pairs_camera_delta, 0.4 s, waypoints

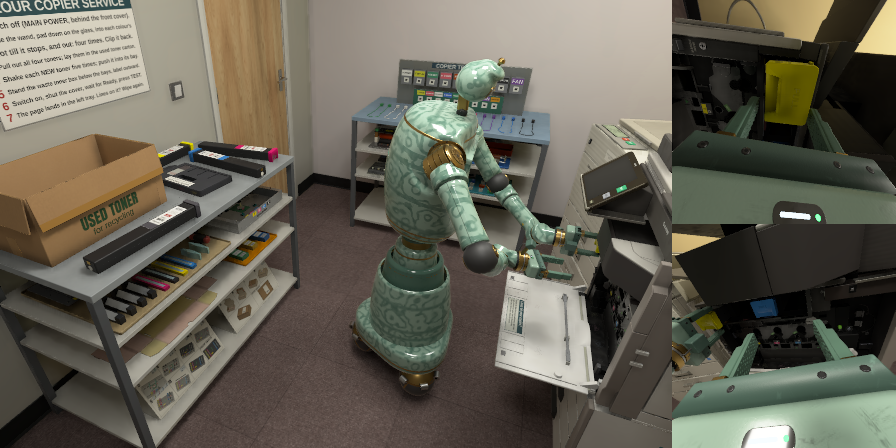R 751 148 1381, 98 17 -12, -19 49 -85, 78. L 978 83 1551, 92 20 -35, -5 -80 -60, 68. Base. Camera 1629, 0 -86 -50

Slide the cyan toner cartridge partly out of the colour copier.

R: position x=+58 y=-10 z=+75 rotation rx=-0.5 ry=+11.2 rz=+2.0 | L: position x=+4 y=-4 z=+4 rotation rx=-6.3 ry=-1.6 rz=+2.6 grip=-40 | base forward=+0 left=+0 turn_left=+0.0
